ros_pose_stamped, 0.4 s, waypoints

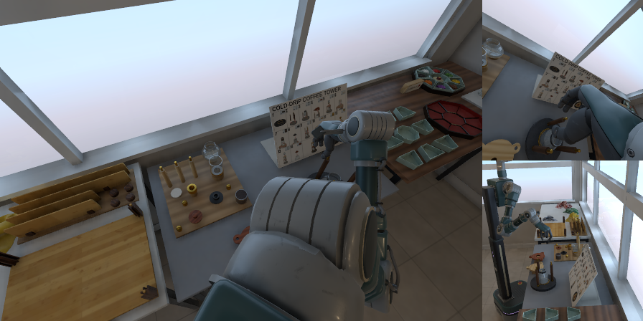R 71 -581 322, -1 0 -100, 55 -83 0, 35, tips 15 20 125, 24 71 125, 6 70 125, -10 40 66, -22 39 60. Base. Head -61 53. Camera 84 -71 845, 29 -53 -80, -88 -48 0
pose: {position: {x: 0.0711, y: -0.5809, z: 0.3223}, orientation: {x: 0.957, y: 0.289, z: -0.003, w: 0.000}}
gripper: {position: 0.0355}
thumb: {thumb_x: 0.0150, thumb_y: 0.0202, thumb_z: 0.1246}
index: {index_x: 0.0239, index_y: 0.0711, index_z: 0.1252}
middle: {middle_x: 0.0061, middle_y: 0.0703, middle_z: 0.1251}
ring: {ring_x: -0.0099, ring_y: 0.0405, ring_z: 0.0661}
little: {little_x: -0.0216, little_y: 0.0389, little_z: 0.0596}
base: {forward: 0.0000, left: 0.0000, turn_left: 0.000}
head: {pan: -1.070, tilt: 0.921}

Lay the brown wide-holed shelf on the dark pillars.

pose: {position: {x: 0.1143, y: -0.5172, z: 0.2582}, orientation: {x: 0.917, y: 0.399, z: -0.001, w: 0.000}}
gripper: {position: 0.0215}
thumb: {thumb_x: 0.0151, thumb_y: 0.0283, thumb_z: 0.1246}
index: {index_x: 0.0239, index_y: 0.0645, index_z: 0.1252}
middle: {middle_x: 0.0061, middle_y: 0.0623, middle_z: 0.1251}
ring: {ring_x: -0.0099, ring_y: 0.0405, ring_z: 0.0657}
little: {little_x: -0.0214, little_y: 0.0389, little_z: 0.0596}
base: {forward: -0.0001, left: 0.0000, turn_left: 0.000}
head: {pan: -1.069, tilt: 0.921}
